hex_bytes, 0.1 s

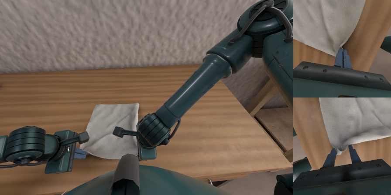R -21 464 210, -19 95 23, -10 -25 96, 40. L -233 469 180, 14 96 25, 11 24 -96, 2. Base. Head -7 45. Camera 1296, 0 70 71, 100 0 0

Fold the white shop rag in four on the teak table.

7F180D7CA83B7EB800A39800800800800800800F78800800800800800
